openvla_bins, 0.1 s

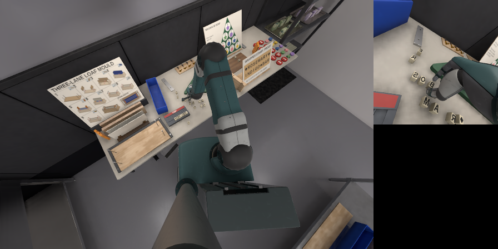R 16 -218 1022, -7 39 92, -16 -91 37, 13, tips 15 27 124, 15 67 125, 6 43 74. Base. Head -3 68. Camera 893, 0 -37 -93

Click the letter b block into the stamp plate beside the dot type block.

127 128 128 128 128 128 38 128 128 128 128 128 128 128 128 128 128 128 128 128 128
